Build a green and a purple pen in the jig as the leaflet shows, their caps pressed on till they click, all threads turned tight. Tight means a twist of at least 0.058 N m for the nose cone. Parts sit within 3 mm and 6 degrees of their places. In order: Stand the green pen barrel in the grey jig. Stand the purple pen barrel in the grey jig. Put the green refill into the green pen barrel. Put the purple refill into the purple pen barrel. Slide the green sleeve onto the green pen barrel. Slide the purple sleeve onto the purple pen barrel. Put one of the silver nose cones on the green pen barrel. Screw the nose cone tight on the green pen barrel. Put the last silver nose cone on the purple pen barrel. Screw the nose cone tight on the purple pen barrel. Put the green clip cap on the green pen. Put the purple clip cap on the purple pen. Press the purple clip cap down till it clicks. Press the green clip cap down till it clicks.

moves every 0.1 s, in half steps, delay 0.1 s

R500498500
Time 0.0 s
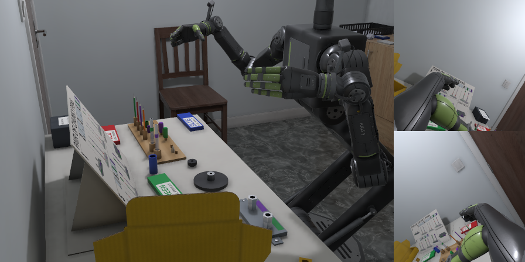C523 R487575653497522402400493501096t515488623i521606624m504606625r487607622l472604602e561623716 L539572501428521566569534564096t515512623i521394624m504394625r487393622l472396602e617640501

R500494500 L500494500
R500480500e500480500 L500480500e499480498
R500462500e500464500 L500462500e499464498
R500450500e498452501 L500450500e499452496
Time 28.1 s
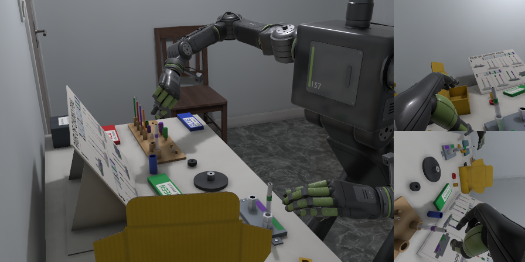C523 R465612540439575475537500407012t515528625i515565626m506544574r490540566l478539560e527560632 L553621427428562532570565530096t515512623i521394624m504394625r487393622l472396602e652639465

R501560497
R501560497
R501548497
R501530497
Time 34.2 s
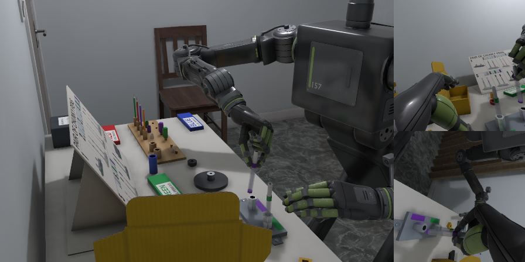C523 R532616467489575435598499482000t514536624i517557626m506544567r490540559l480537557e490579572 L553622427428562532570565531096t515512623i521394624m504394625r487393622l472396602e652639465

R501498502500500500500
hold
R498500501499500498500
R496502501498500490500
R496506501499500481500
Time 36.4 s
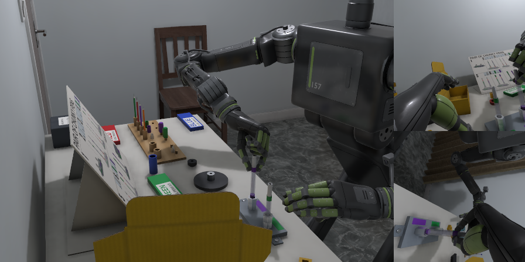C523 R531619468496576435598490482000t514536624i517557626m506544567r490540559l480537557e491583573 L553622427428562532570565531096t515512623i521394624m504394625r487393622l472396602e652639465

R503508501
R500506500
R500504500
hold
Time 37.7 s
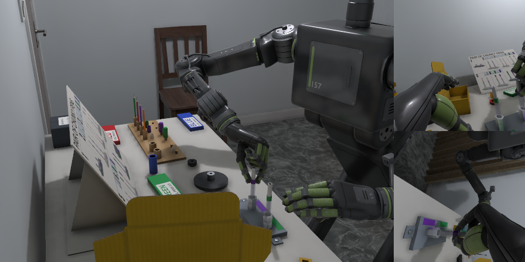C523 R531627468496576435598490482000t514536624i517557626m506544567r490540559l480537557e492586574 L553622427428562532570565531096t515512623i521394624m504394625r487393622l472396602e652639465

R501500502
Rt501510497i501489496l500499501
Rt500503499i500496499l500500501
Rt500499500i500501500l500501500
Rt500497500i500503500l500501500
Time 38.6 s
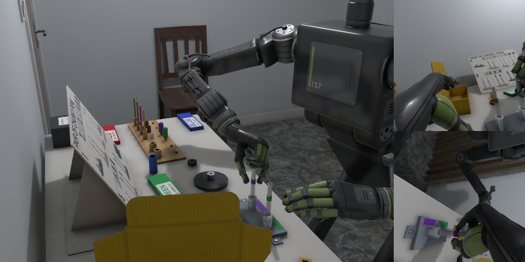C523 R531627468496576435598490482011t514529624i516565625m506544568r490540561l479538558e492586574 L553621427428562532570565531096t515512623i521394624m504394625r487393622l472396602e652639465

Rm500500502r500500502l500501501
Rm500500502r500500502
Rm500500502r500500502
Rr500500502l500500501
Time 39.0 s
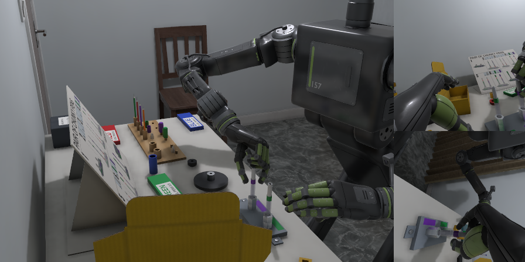C523 R531627468496576435598490482011t515529624i515566626m507544571r490540564l479539559e492586574 L553621427428562532570565531096t515512623i521394624m504394625r487393622l472396602e652639465

Rm500500502r500500502
R500494500t500503501i500496500m500499502
R500472500t500503500i500495499l500500499
R501444502i500497499l501500500
R495420510500502500500t500504499i500495499l501500500
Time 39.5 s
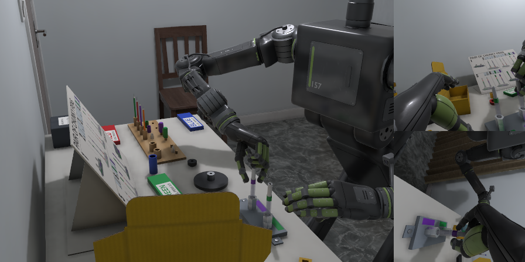C523 R531623468496576435598490482007t515531624i516562625m507544574r490540566l478539559e491584574 L553622427428562532570565531096t515512623i521394624m504394625r487393622l472396602e652639465

R487412524500506500500t500499500i500501500e493452526
R471428549502514499500t500504499i500497499l500501499e501452559
R454456572504524500500t500499501i500502501l500501500e514460589
R445478587506530500500e528470609
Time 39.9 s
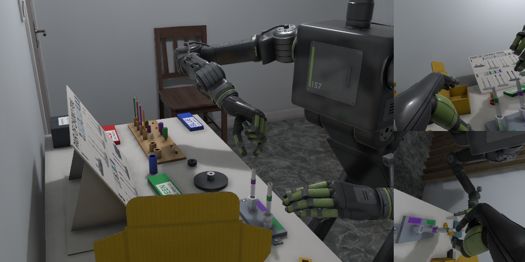C523 R526608475491576436596490475003t515534624i516560624m507544574r490540566l479539559e492575585 L553622427428562532570565531096t515512623i521394624m504394625r487393622l472396602e652639465

R442488592506534500500e540472613
R442492592506536498500
R442494590506536498500
R443492587506538500500
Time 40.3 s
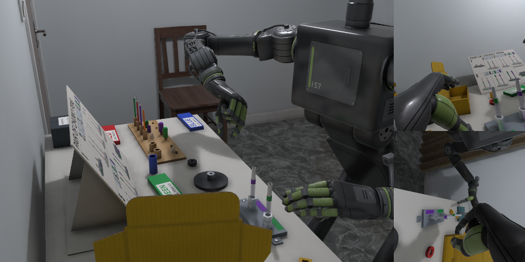C523 R513605495476579443586490451006t515532625i516562626m507544574r490540566l479540559e502569609 L553621427428562532570565531096t515512623i521394624m504394625r487393622l472396602e652639465

R443492587508540497500
R441494588508542497500
R439494589508544497500
R439492589507544495500
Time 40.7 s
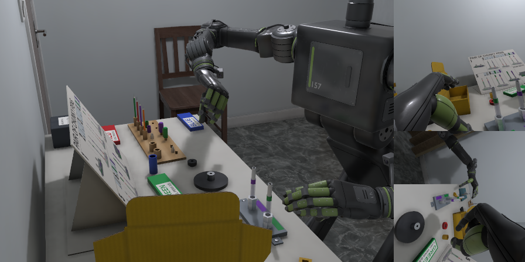C523 R499604515463582457568492427006t515532625i516562626m507544574r490540566l479540559e518564626 L553621427428562532570565530096t515512623i521394624m504394625r487393622l472396602e652639465

R440492586507544495500
R440494586507546495500
R440494586507546495500
R438492587506546493500e552490525
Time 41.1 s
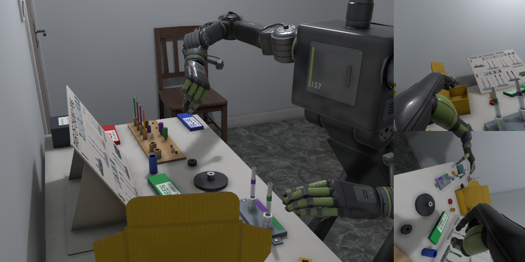C523 R486603535454585474539494408006t515532625i516562626m507544574r490540566l479540559e532558635 L553621427428562532570565530096t515512623i521394624m504394625r487393622l472396602e652639465

R438492585506546493500
R436492586504546494500
R438494587504546492500
R436492588504544492500
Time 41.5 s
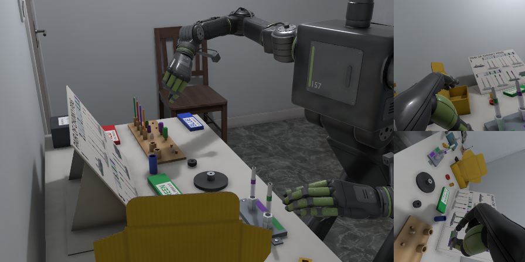C523 R473602554453588493506496400006t515532625i516562626m507544574r490540566l479540559e541556638 L553621427428562532570565530096t515512623i521394624m504394625r487393622l472396602e652639465

R436492588504544492500
R436492586502542493500
R436494586502542495500e503500501
R436494588502540495500
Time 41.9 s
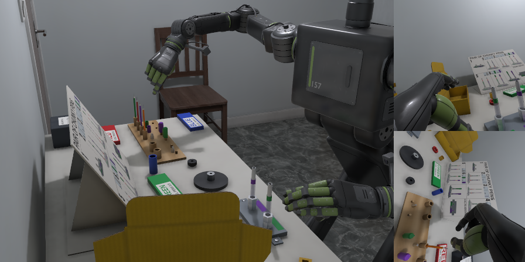C523 R459601574459591508474497403006t515532625i516562626m507544574r490540566l479540559e543555639 L553621427428562532570565530096t515512623i521394624m504394625r487393622l472396602e652639465

R436492588500538494500
R436492588500536494500
R438494585500534496500
R443504577500530496500
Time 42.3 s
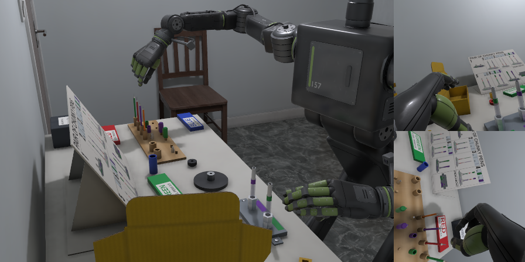C523 R446600594467593519449499414006t515532625i516562626m507544574r490540566l479540559e539555638 L553621427428562532570565530096t515512623i521394624m504394625r487393622l472396602e652639465

R453518562499524498500
R470534539499518498500
R487540518502512499500l500499500
R499526503
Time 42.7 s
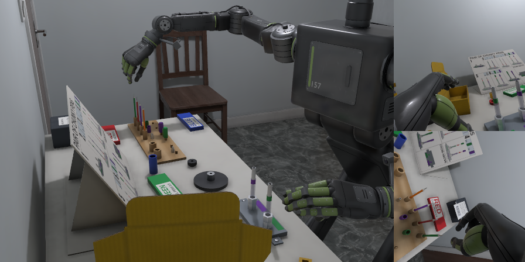C523 R437605606473594523435500424006t515532625i516562626m507544574r490540566l479540560e536556636 L553621427428562532570565530096t515512623i521394624m504394625r487393622l472396602e652639465

hold
hold
R501498497500500500500
R499498498
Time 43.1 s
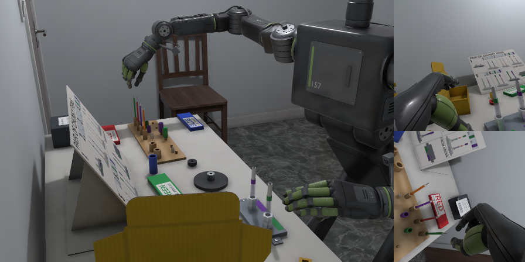C523 R437608607473593524434500425006t515532625i516562626m507544574r490540566l478539560e536556636 L553621427428562532570565530096t515512623i521394624m504394625r487393622l472396602e652639465

R499508496
R500524496
R502538495
R500542496
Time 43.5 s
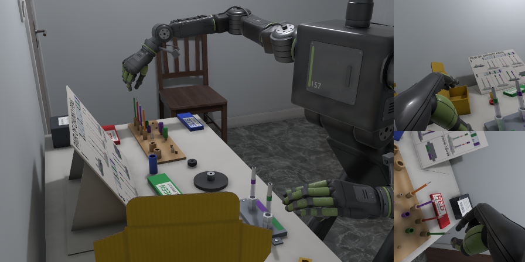C523 R437612606473593524434500425006t515532625i516562626m507544574r490540566l478539560e535556636 L553621427428562532570565530096t515512623i521394624m504394625r487393622l472396602e652639465

R501538497
R501530497
R501516497
R501506497
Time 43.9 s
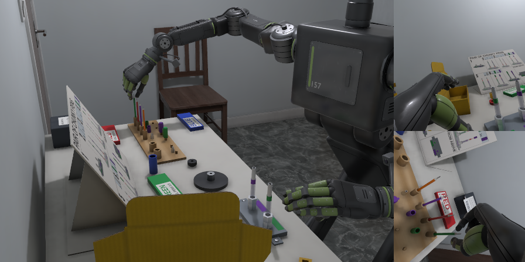C523 R437619606473593524434500425006t515532625i516562626m507544574r490540566l478539560e534556636 L553621427428562532570565530096t515512623i521394624m504394625r487393622l472396602e652639465

hold
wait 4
R498496494
hold
hold
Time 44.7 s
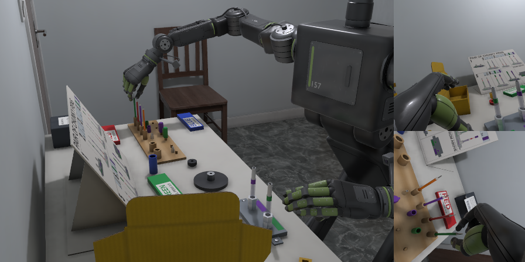C523 R437619606473593524434500425006t515532625i516562626m507544574r490540566l478539560e534557636 L553621427428562532570565530096t515512623i521394624m504394625r487393622l472396602e652639465

hold
Rt500506500i500494500
hold
R501498497t500506500i501493500
Rt500506500i501493500
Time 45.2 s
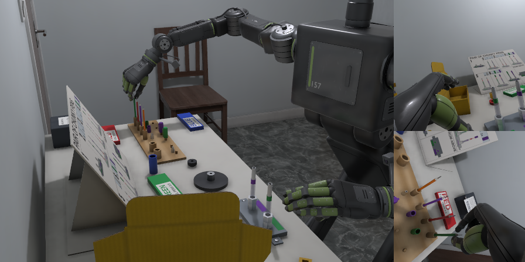C523 R437619606473593524434500425000t515537625i516557626m507544574r490540566l478539560e534557636 L553621427428562532570565530096t515512623i521394624m504394625r487393622l472396602e652639465

hold
Rt501505498i501494498
Rt501507497i501493497m500500497r500500497l501501498
hold
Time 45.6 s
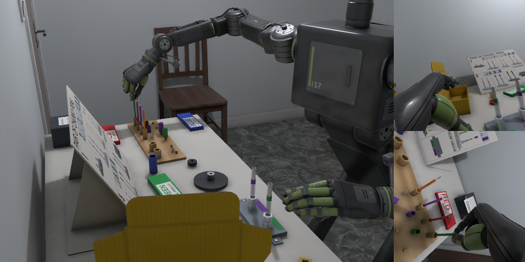C523 R437619606473593524434500425000t515538625i516555626m507544574r490540566l479539559e534556636 L553621427428562532570565530096t515512623i521394624m504394625r487393622l472396602e652639465

Ri501494498m500500497r500500497l501500497
Rl501499500
Rl501499500
Rl501499500
hold
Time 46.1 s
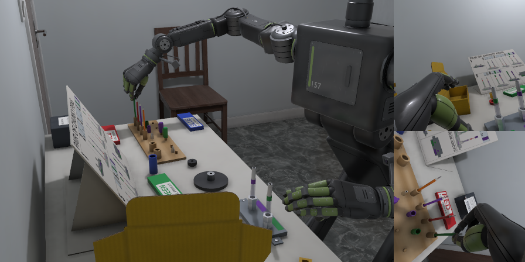C523 R437619606473593524434500425000t515538625i516555626m507544570r490540562l480538557e534556636 L553621427428562532570565530096t515512623i521394624m504394625r487393622l472396602e652639465

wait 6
R501470497
R501438497
R502408499500498500500e510504505
R501392497500496500500
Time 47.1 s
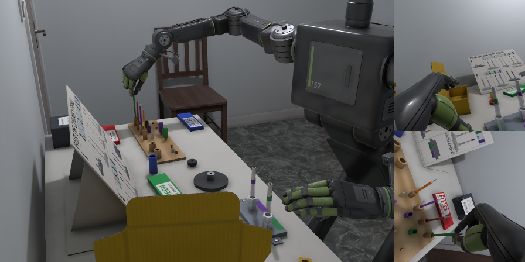C523 R437611606473593524434500425000t515538625i516555626m507544570r490540562l480538557e536556636 L553621427428562532570565530096t515512623i521394624m504394625r487393622l472396602e652639465

R507384489500490500500
R514388475500486500500
R531406452498482501500
R546430428498480501500
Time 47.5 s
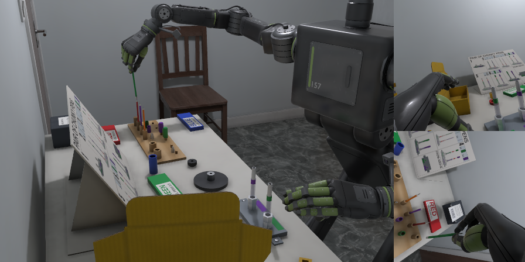C523 R439588602471593521441500420000t515538625i516555626m507544570r490540562l480538557e535557636 L553621427428562532570565530096t515512623i521394624m504394625r487393622l472396602e652639465

R555460413500480500500
R560482403500480500500
R564494402498478501500
R564498402497476499500
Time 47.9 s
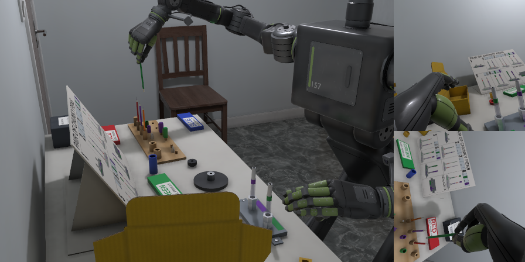C523 R451580583467593516453499411000t515538625i516555626m507544570r490540562l480538557e536556636 L553621427428562532570565530096t515512623i521394624m504394625r487393622l472396602e652639465

R564498402497476499500
R563498400499476498500
R563498400500474500500
R561498401498474501500
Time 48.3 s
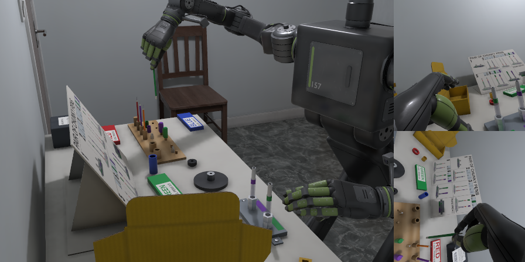C523 R465580562466593509470498405000t515538625i516555626m507544570r490540562l480538557e532557635 L553621427428562532570565530096t515512623i521394624m504394625r487393622l472396602e652639465

R563498400497474499500
R564498402497474499500
R564498402497474499500
R563498400497472499500
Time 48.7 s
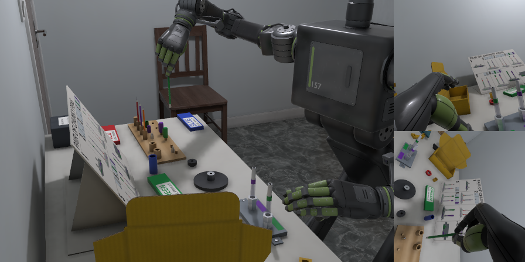C523 R478580541464593501489497401000t515538625i516555626m507544570r490540562l480538557e521560628 L553621427428562532570565530096t515512623i521394624m504394625r487393622l472396602e652639465

R562496402498472501500e428518439
R564498402500474500500e427512431 Le501496502
R564496402498474501500
R563498400497474499500
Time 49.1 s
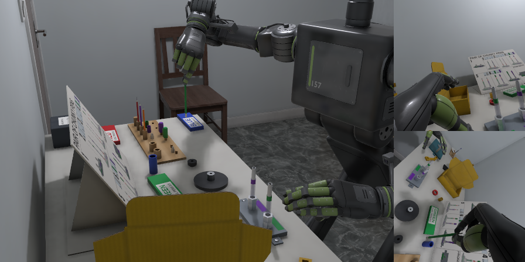C523 R492580520465593493509496400000t515538625i516555626m507544570r490540562l480538557e505564613 L553621427428562532570565530096t515512623i521394624m504394625r487393622l472396602e652638465

R564498402497474499500
R564498402500474500500
R564496402500474500500e449498391
R564496402497474499500
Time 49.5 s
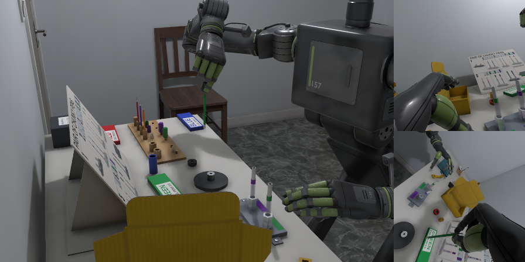C523 R505579498467594486528496404000t515538625i516555626m507544570r490540562l480538557e492565590 L553621427428562532570565531096t515512623i521394624m504394625r487393622l472396602e652639465

R563496404497476499500
R565498404497476499500
R565498404498478501500
R563498404498480501500
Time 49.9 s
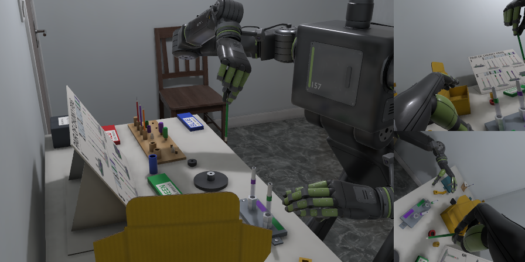C523 R519579477471594480545495411000t515538625i516555626m507544570r490540562l480538557e488564565 L553621427428562532570565530096t515512623i521394624m504394625r487393622l472396602e652639464

R563496404497480499500
R561498407497480499500
R556508415497482499500
R549522431497486499500e519504431
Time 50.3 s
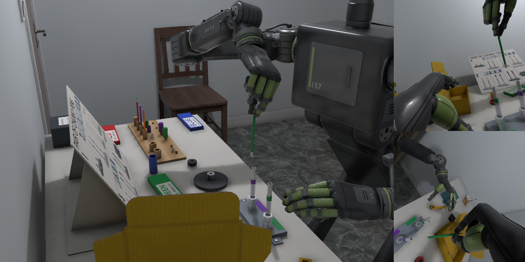C523 R532579456475594476557494418000t515539625i516555626m507544570r490540562l480538557e491564542 L553622427428562532570565531096t515512623i521394624m504394625r487393622l472396602e652639465

R533534456498490501500e511516462
R515540482498494501500e504526488
R504528499497496499500 Le501496502
hold
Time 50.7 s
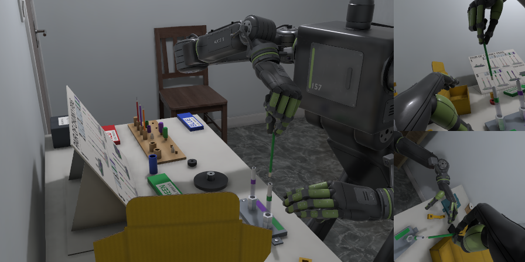C523 R538587447477594474562494422000t515539625i516555626m507544570r490540562l480538557e493567537 L553622427428562532570565531096t515512623i521394624m504394625r487393622l472396602e652639464

hold
hold
R501498502
hold
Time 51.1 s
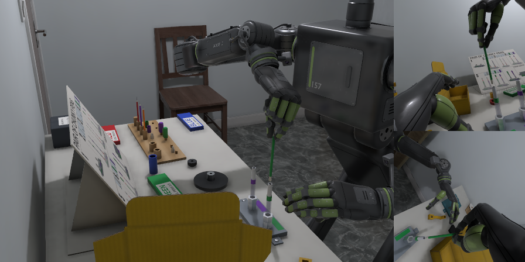C523 R538587447477593473563493423000t515538625i516555626m507544570r490540562l480538557e492567537 L553622427428562532570565531096t515512623i521394624m504394625r487393622l472396602e652639465

R500498504
R500498506
R500498506
hold
hold
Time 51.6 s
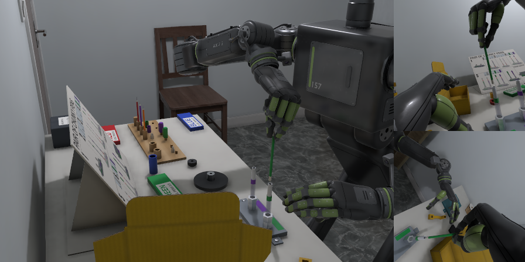C523 R538587448477593473563493423000t515538625i516555626m507544570r490540562l480538557e492567538 L553622427428562532570565531096t515512623i521394624m504394625r487393622l472396602e652639465

R500504504
R500510506497500499500
R500512504
R500510504
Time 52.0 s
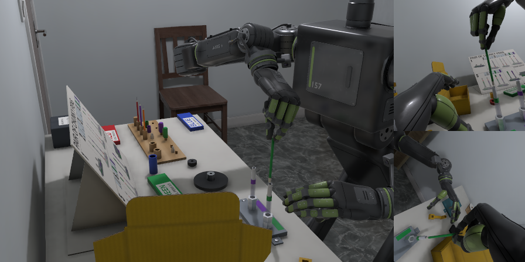C523 R538589448477593472563492423000t515538625i516555626m507544570r490540562l480538557e492569539 L553622427428562532570565531096t515512623i521394624m504394625r487393622l472396602e652639465

R501508502
R501508502
R501508502500500500500
hold
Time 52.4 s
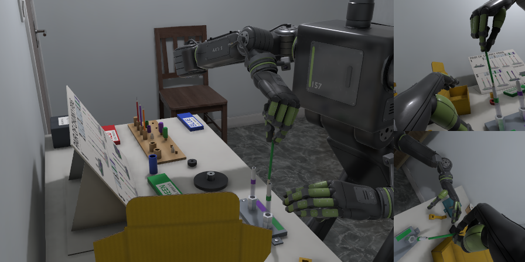C523 R538590448478593471563491423000t514539624i516555626m507544570r490540562l480538557e492570539 L553621427428562532570565531096t515512623i521394624m504394625r487393622l472396602e652639465

hold
hold
R499492503
R501482502
R501482502
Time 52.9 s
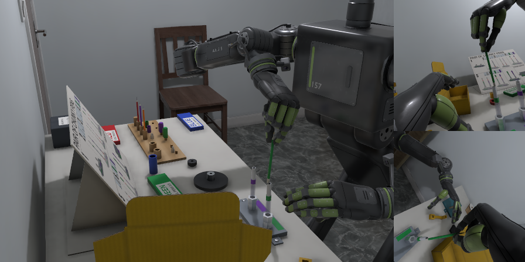C523 R538590448478593471563491423000t514539624i516555626m507544570r490540562l480538557e492569539 L553622427428562532570565531096t515512623i521394624m504394625r487393622l472396602e652639465

hold
hold
hold
hold
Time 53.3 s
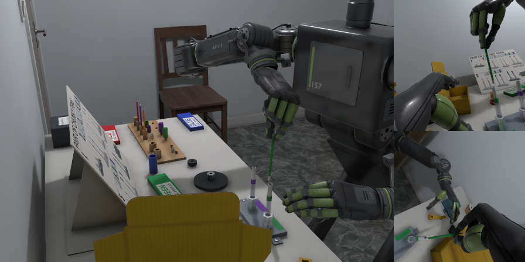C523 R538588448478593471563491423000t515539624i516555626m507544570r490540562l480538557e492569539 L553622427428562532570565531096t515512623i521394624m504394625r487393622l472396602e652639465

hold
hold
hold
R501500504497500499500
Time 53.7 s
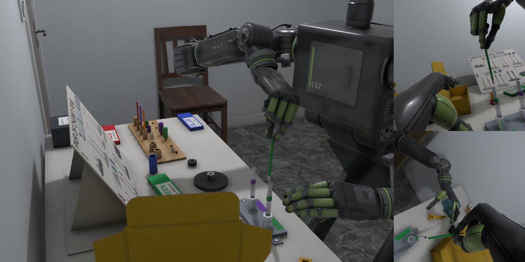C523 R538588448478593471563491423000t515539624i516555626m507544570r490540562l480538557e492569539 L553622427428562532570565531096t515512623i521394624m504394625r487393622l472396602e652639465

R503504503495500498500
R501502504495500498500
R501500504
hold
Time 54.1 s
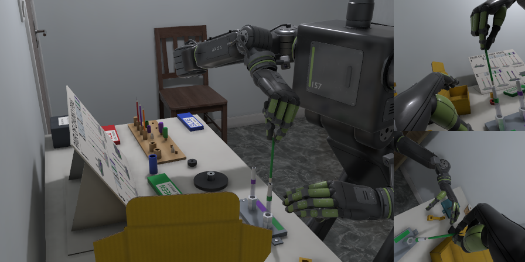C523 R538589448479593469563489423000t515539624i516555626m507544570r490540562l480538557e492570540 L553622427428562532570565531096t515512623i521394624m504394625r487393622l472396602e652639465

hold
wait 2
R501500502
R501504504
R501506504
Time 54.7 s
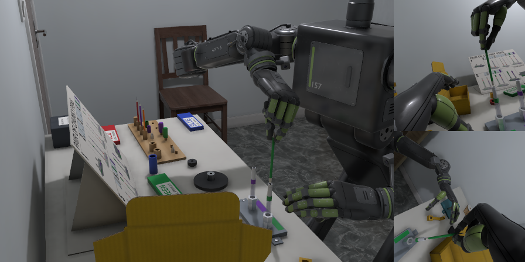C523 R538589448479593469563488423000t515539624i516555626m507544570r490540562l480538557e492571540 L553622427428562532570565531096t515512623i521394624m504394625r487393622l472396602e652639465

R501506502
R501508502
R501508502
R500504504
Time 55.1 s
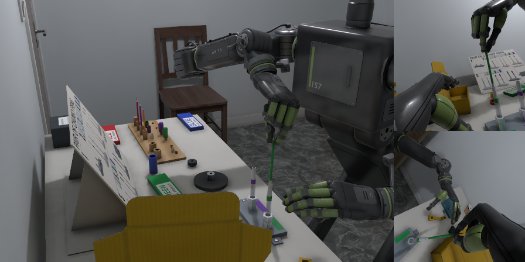C523 R538591448479593469563488423000t515539624i516555626m507544570r490540562l480538557e492572540 L553622427428562532570565531096t515512623i521394624m504394625r487393622l472396602e652639465

hold
hold
R501498502
R501502502
R501522502
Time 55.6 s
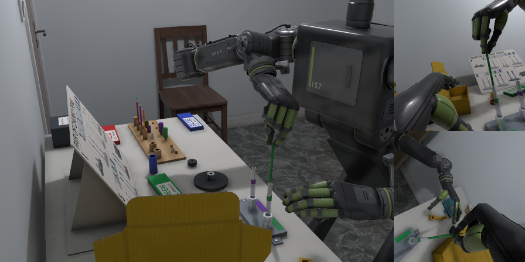C523 R538592448479593469563488423000t515539624i516555626m507544570r490540562l480538557e492572540 L553622427428562532570565531096t515512623i521394624m504394625r487393622l472396602e652639465

R499544503
R499564503
R501574502
R501576504
